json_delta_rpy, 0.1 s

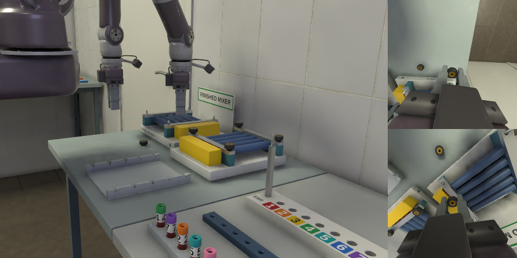R 489 79 111, 1 0 -100, 47 88 1, 25. L 332 244 110, 2 0 -100, 13 99 0, 25. Base. Camera -46 -871 339, 51 82 -25, 85 -52 3

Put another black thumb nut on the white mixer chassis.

{"right": {"position": {"x": 2.0, "y": 0.1, "z": -1.0}, "grip": 0.00}, "left": {"position": {"x": 2.0, "y": 0.1, "z": -0.7}, "rotation": {"roll": 0.0, "pitch": 0.2, "yaw": 0.0}, "grip": 0.00}, "base": {"forward": 23.3, "left": 0.0, "turn_left": -0.1}}
